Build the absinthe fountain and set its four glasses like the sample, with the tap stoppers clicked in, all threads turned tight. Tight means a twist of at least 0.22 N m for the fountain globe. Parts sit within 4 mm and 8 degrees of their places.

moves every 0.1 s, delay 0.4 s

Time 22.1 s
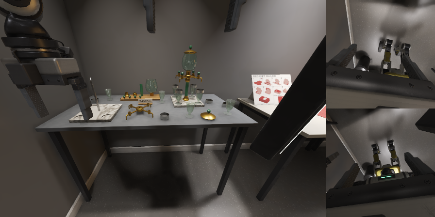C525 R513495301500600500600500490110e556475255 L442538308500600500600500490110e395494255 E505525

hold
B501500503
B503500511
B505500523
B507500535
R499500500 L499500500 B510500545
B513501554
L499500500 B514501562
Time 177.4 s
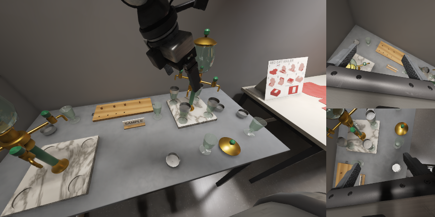C543 R521543318543587524549500413104e566481290 L423497324467571563589500547110e396485241 E489543

hold
hold
hold
hold
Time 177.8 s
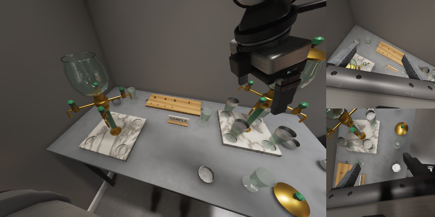C543 R563543297550587500501500400104e589481250 L480497350502571571600500498110e416485291 E518543

hold
hold
hold
R510510491500502503460
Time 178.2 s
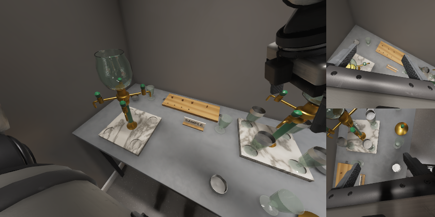C543 R571543289549587494488500401104e591481239 L496497352510571570599500485110e424485301 E525543

R521521482501504506460
R529529476501505509460
R530532475502506509480
R529534475502508508500
R529535475501508507500
R529536476501509506500
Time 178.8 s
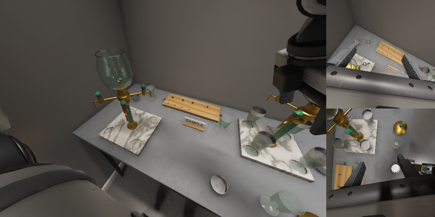C543 R576547285546589493485500401063e597484236 L496497352511571570599500485110e425485301 E525543

R528538477501510505500e527533472
R526539478501510504500e526540474
R526540478501511502500e522543475
R525540478501512500500e518544475
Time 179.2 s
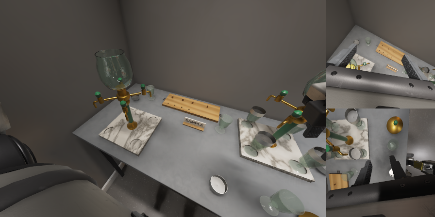C543 R588562275533594491475500403043e612494223 L496497352511571570599500485110e424485301 E525543

R524541478500512499500e513543477
R523541477499511499500e508538478
R522541476499511498500e505532477
R522540475499511497500e503529475
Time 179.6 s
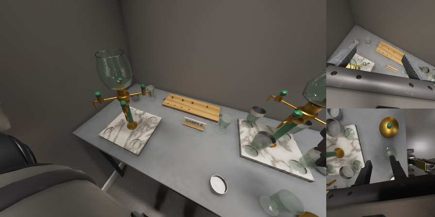C543 R600579265526596489461500408043e622510211 L496497352511571570599500485110e424485301 E525543

R521538474499510497500
R517532477498508498500
R513524482499505498500e499512487
R507513490499503499500e500508491
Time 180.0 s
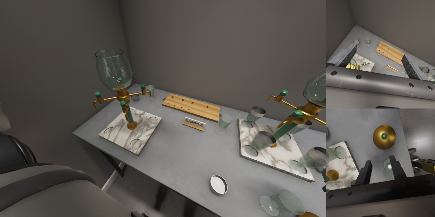C543 R610597255525595483445500416043e627527201 L496497352510571570599500485110e424485301 E525543

R502504496500501500500
hold
hold
hold
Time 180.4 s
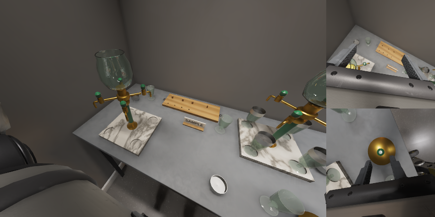C543 R617610245526594478436500424043e626534193 L496497352510571570599500485110e424485301 E525543

hold
R504514497
R508528494
R509529493
R507521495
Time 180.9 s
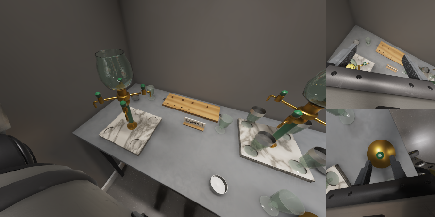C543 R618611244526594478435500424043e626535192 L496497352510571570599500485110e424485301 E525543

R503511498
hold
hold
hold
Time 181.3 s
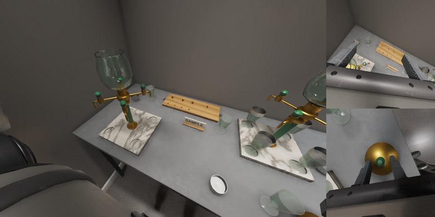C543 R620621242526594478435500424043e626537192 L496497352510571570599500485110e424485301 E525543

hold
R500500500500500500468
hold
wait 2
R500498500 L501501498500501500500
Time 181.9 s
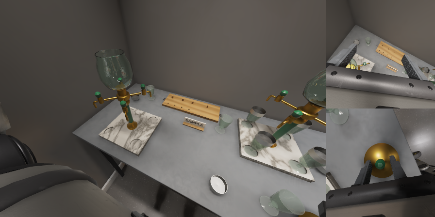C543 R621623241526594478435500424043e626538193 L496497352510571570599500485110e424485301 E525543

R500490500 L506508490500506500500
R500480501500499500500 L511515480500512500500
R500469505499493499500 L515520473500515500500
R500461510499487499500 L517522470500517500500
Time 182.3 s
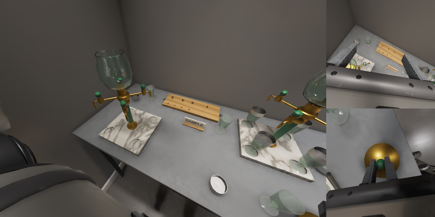C543 R621623241526594478435500424020e626538193 L496497352510571570599500485110e424485301 E525543

R500457517499483499500 L518524469499518500500
R499457522499481499500 L518524469499518500500e490509501
R497459527499480498500 L517524469500518500500e492508501
R496460529500481499500 L517522469500518500500e493508503
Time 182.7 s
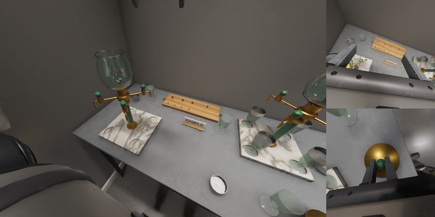C543 R621613243528594479440500420020e626537190 L501504343522571567595500468110e421488301 E525543

R493461531500481499500 L515520473499516500500e496507504
R492462532500481499500 L512516478499512500500
R490462533500481499500 L506509487500507500500
R487462532500481499500 L502503496
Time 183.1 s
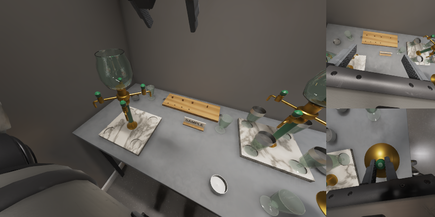C543 R620595253534593487465500406020e626533192 L508514329539570559583501444110e417492302 E525543

R485462532500480499500
R484462533500480499500
R483461533500481499500
R482460532500481499500
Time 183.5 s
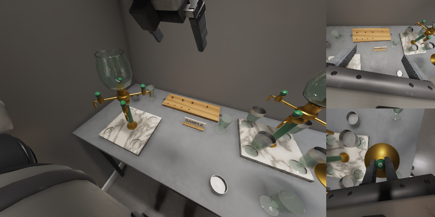C543 R616578267537593497493500400020e627527201 L512520322548571552573501432110e416494303 E525543

R481460532501481499500
R481460533501481499500e489478523
R482458533501481499500e487477523
R482457533501481499500e486478521
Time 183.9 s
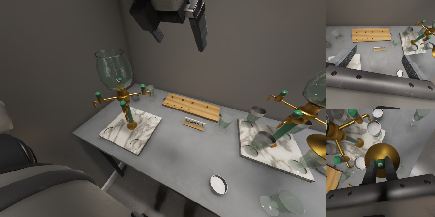C543 R609562280538592508522499402020e625520213 L512520322548571552573500432110e416494304 E525543

R483456532501481499500
R484455531501481499500
R484453529500482500500
R484452527499483501500
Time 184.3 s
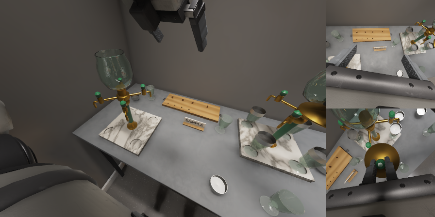C543 R602544295535592519549500413020e621511223 L512520322548571552574500432110e416494304 E525543

R484451523498484502500e475477520
R484452519498486502500e471471514
R487458512498489502500e472474511
R490468507498492502500e476481508
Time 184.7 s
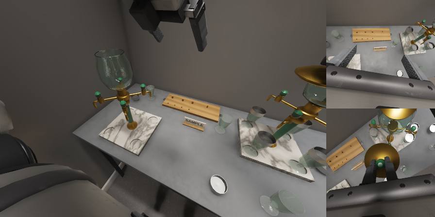C543 R595524308528592528570500429020e613502233 L512520322548571552574500432110e416494304 E525543

R495483503498496501500e486489504
Re495496501
R500500500
hold
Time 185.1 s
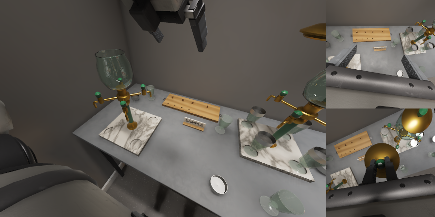C543 R589506315520594529583500444020e602491240 L512520322548571552574500432110e416494304 E525543

hold
B500500505
B500500513
B500500523
L499500500 B500500532
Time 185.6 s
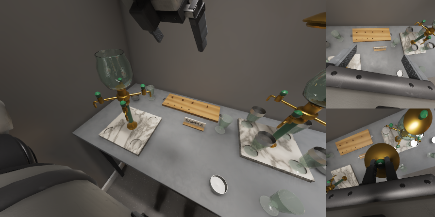C543 R588503315519594528584500446020e598489241 L512520322548571552574500432110e416494304 E525543

B500500542
R499499501 L499500500 B500500550
B500500557
L499500500 B500500563
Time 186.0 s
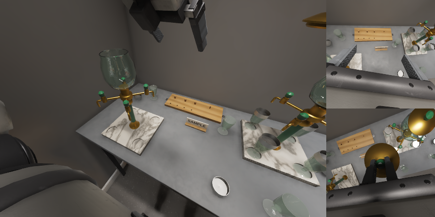C543 R588503315519594528584500445020e598489242 L512520322548571552574500432110e416494304 E525543

B500500569
B500500574
R499500500 L499500500 B500500578
B500500581
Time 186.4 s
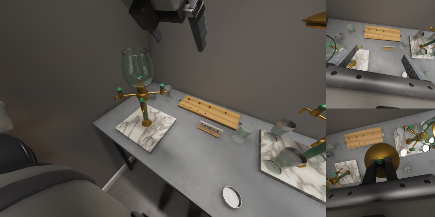C543 R587503316519594528584500445020e598489242 L512520322548571552574500432110e416494304 E525543

B500500582
B500500582
B500500581
B500500580
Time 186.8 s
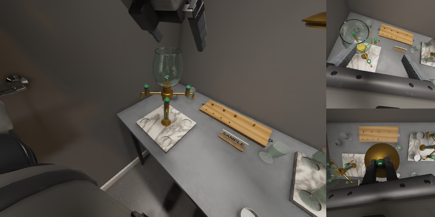C543 R587503316519594528584500445020e597489242 L512520322548571552574500432110e416494303 E525543

B500500577
B500500572
B500500567
B500500561
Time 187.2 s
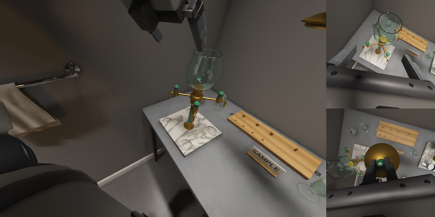C543 R587503316519594528584500445020e598489242 L512520322548571552573500432110e416495303 E525543

B500500554
B500500546
R501499499 L501500500 B500500538
B500500529
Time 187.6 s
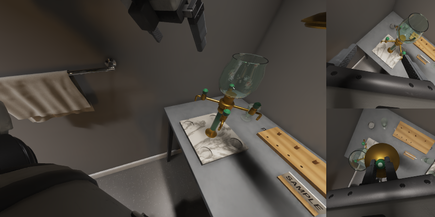C543 R587503316519594528584500445020e598489242 L512520322548571552573500432110e416495303 E525543

L501500499 B500500519
R501500499 L501500499 B500500510
hold
hold
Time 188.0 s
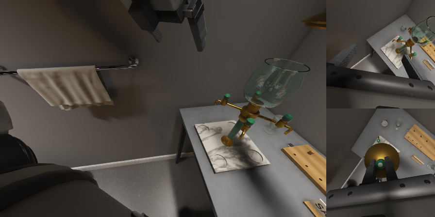C543 R587503316519594528584500445020e598489242 L512520322548571552573500432110e416495303 E525543

hold
hold
R500516503503499498500
R501531505505499497500
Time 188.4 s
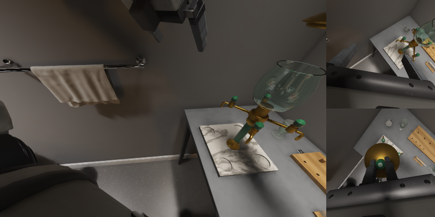C543 R588503315519594528584500445020e598489242 L512520322548571552574500432110e416494304 E525543

R501536501501500500500
R500530495497501503500
R499518495496500503500
R499506498498500501500
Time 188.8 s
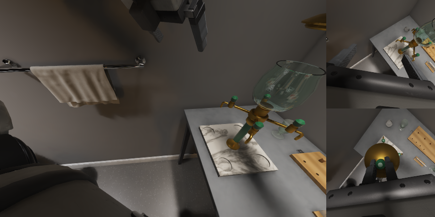C543 R588505316520593530584500446020e600490241 L512520322548571552574500432110e416494304 E525543

hold
hold
R501501499
R501504499
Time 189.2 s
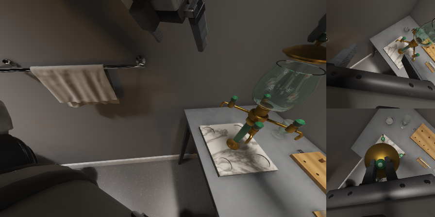C543 R588518315518594529584500446020e605496239 L512520322548571552574500432110e416494304 E525543

R500509500
R500514500e504503497
R500514500
R500510499
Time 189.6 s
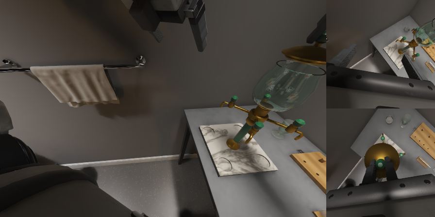C543 R588518315518594528584500445020e606496240 L512520322548571552574500432110e416494304 E525543

R500505500
hold
hold
hold
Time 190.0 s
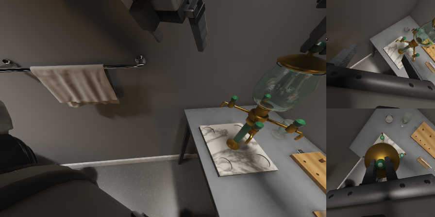C543 R588523315519594528584500445020e607497239 L512520322548571552574500432110e416494304 E525543

R500500500500500500540
R500500500500500500540
R500500500500500500540
R500500500500500500528
hold
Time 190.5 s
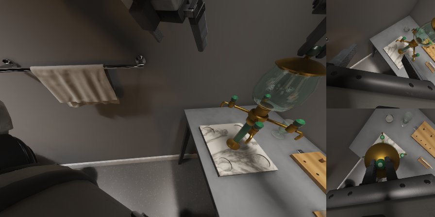C543 R588525315519594529584500445020e608498239 L512520322548571552574500432110e416494304 E525543

hold
R498491497
R495475492
R503473497501500499500
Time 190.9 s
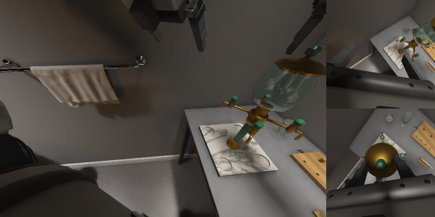C543 R588525315519594529584500445077e608498239 L512520322548571552574500432110e416494304 E525543

R521487510504501497500
R536503521505501496500
R544514524505500497500
R545521522505499497500e511514497
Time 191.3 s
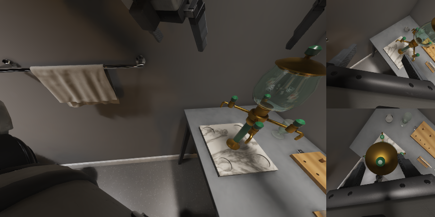C543 R587520314518594529584500445078e606496238 L512520322548571552574500432110e416494303 E525543

R544525518505499497500
R542529513505499497500
R540534509504498497500
R537538504504498497500
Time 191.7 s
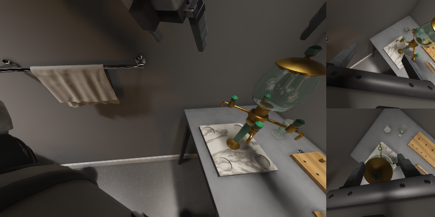C543 R600519320523591534583500445078e608498239 L512520322548571552574500432110e416494303 E525543

R533540499504497498500
R530542495504497498500e517522479
R527544493505497498500e516521477
R524546492505497498500
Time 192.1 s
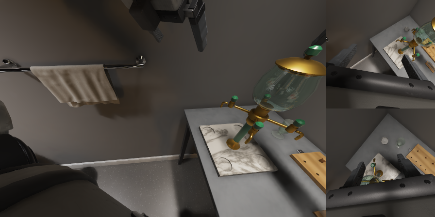C543 R618531326526588540585500447078e614506236 L512520322548571552574500432110e416494304 E525543

R522547491504497498500
R521548492504497497500
R520548494505497497500
R520548496505498497500
